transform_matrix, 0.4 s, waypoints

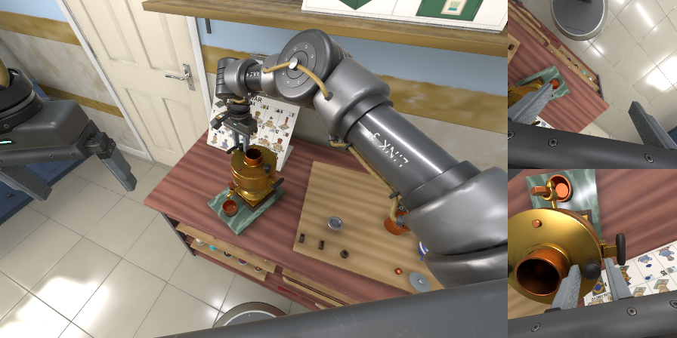R 657 -37 1041, 0 0 -100, 73 68 0, 35. L 324 208 1301, 0 0 -100, 0 100 0, 110. Camera 127 -10 1538, 64 -9 -77, -13 -99 0
right matrix: -0.683 0.731 -0.003 0.657 0.731 0.683 -0.003 -0.037 0.000 -0.005 -1.000 1.041; gripper: 0.035
left matrix: -1.000 0.000 0.000 0.324 0.000 1.000 -0.001 0.208 0.000 -0.001 -1.000 1.301; gripper: 0.110

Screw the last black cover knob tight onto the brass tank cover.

right matrix: -0.677 0.736 -0.003 0.657 0.736 0.677 -0.004 -0.036 -0.001 -0.005 -1.000 1.041; gripper: 0.013
left matrix: -1.000 0.000 0.000 0.324 0.000 1.000 0.000 0.208 0.000 0.000 -1.000 1.301
